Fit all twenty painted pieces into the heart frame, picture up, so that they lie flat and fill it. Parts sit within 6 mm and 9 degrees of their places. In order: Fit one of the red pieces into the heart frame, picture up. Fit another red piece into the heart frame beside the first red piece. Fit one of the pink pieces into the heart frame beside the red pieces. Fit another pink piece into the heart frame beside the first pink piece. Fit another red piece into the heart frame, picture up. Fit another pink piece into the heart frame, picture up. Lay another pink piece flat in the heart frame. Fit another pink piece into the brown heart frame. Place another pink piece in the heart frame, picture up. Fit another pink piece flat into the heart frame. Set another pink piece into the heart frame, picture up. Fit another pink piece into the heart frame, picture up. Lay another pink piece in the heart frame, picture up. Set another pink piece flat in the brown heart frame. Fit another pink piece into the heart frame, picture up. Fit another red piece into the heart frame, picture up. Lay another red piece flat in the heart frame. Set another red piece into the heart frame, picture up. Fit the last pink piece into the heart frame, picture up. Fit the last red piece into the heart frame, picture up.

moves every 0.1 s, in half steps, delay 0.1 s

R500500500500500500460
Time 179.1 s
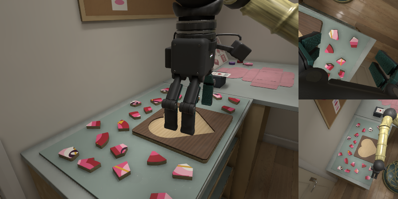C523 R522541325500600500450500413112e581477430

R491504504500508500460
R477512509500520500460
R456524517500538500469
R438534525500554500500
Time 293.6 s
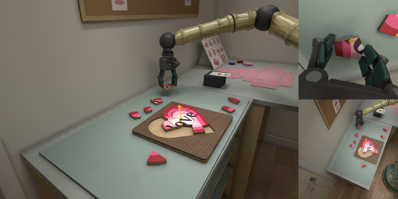C523 R526581490500600502404501473066e644500487

R509500374500566500500
R509500374502568500500
R509500374502568502500
R509498374502566502500
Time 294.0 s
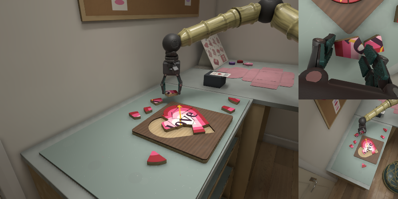C523 R528580463501600504403500523066e642490482

R509500374500566502500
R510500376500568502500
R510500376502568502500e454438442
R508498376502566502500e450436434
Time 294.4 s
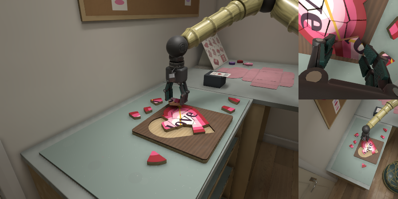C523 R530581435501600505427497568066e634479473

R509498382503566504500e452440432
R509500392501566504500e455444429
R507500405501564504500e459448429
R506500417503558504500
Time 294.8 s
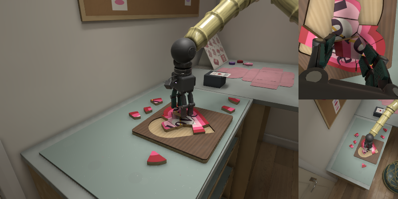C523 R533581409502600507469494595066e624465458

R505502432503550504500
R504504446500540502500
R502506461500530502500
R503510473500522502500
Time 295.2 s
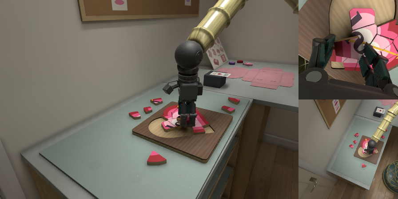C523 R534581394503600508507492599066e616456444

R501510484500512502500
R500506492500506500500
R500502498
hold
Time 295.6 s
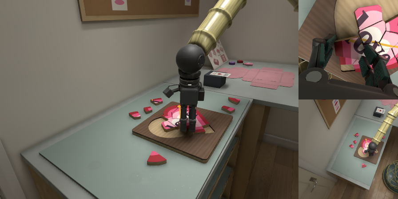C523 R534583390503600508518491598066e614454440

R500500500
hold
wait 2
R500502500500498500500
R498504500
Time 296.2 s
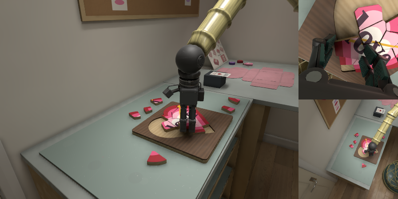C523 R534583390503600508519491598066e613454440

R498506500
R500506500
R502508498
R500510500
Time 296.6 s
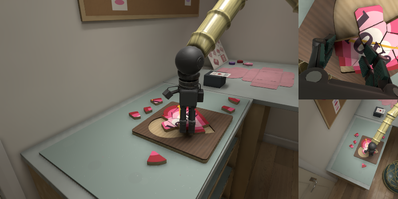C523 R534584390503600508518491598066e613455440

R500512502
R501510504
R503508504
R502506502
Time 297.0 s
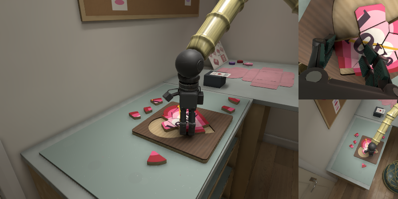C523 R534587391503600508518491598066e612456440

R502506500
R502506500
R502504500
hold
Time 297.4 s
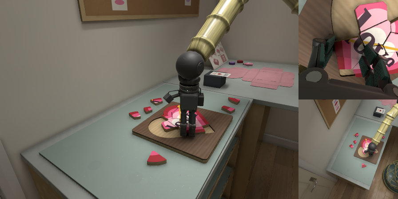C523 R535588391503600508518491598066e611456440

hold
R500500498500500502510
R500500498500500502508
hold
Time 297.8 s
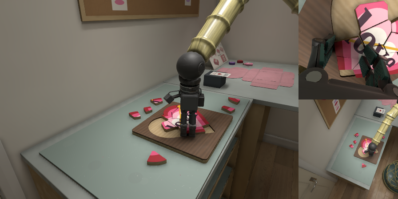C523 R535589391502600508518491598074e611456440

hold
R500498500
R500488500
R499480504
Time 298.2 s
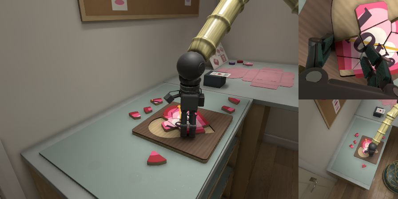C523 R535588391502600508518491598074e611456440

R491480528498508500500
R481484557498516500500
R472490583498526502500
R468496596498534502496
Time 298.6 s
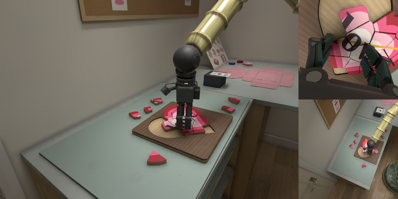C523 R532584400502600507526492596074e615456444

R467500598498538502500
R465500601499544504500
R465500603499546504500
R465498603498546502500e503510514
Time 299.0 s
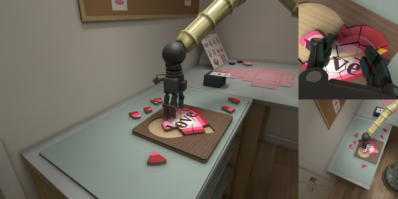C523 R524584422502600505554495584070e619460451

R465500601498544502500e498512513
R465500599501544504500e495516515
R467500598500546502500e493520516
R467500598498544502500e491522514
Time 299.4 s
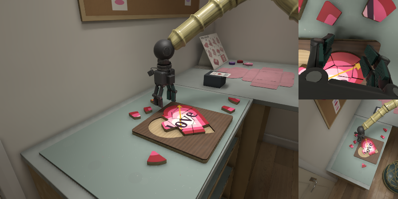C523 R517584444501600503580497560070e619464455

R469500588498542502500
R475502576500538502500
R480502561500532502500
R483506548500528502500
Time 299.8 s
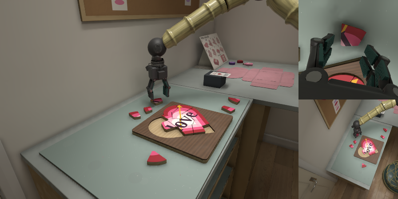C523 R510584463501600501594499533070e617469458

R487512535500520500500
R490514522500514500500
R496512511500508502500
R498508502500504502500
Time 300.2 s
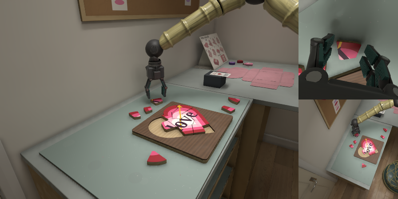C523 R508587470501600500598500519070e614472459

hold
R500500500
hold
hold
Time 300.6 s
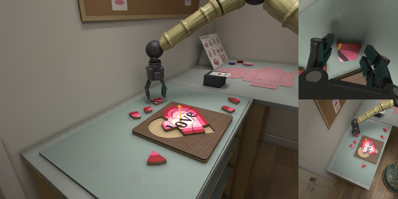C523 R508588470500600500598500518070e614473459

R500508498
R500516498
R500518500
R500514500
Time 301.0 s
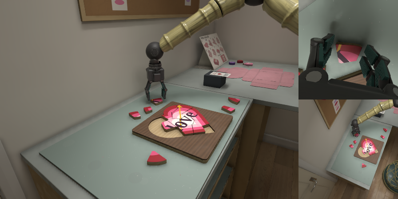C523 R508590470500600500598500518070e613474460

R502510498
R502504498500500500480
R500500500
R500500500
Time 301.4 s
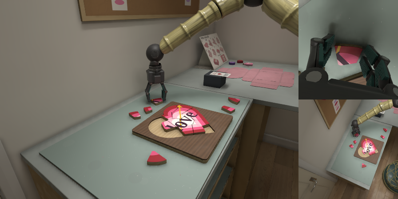C523 R508592470500600500598500518066e613475460

hold
R500498500500500500490
R500488500500500500490
R501472496500498500500
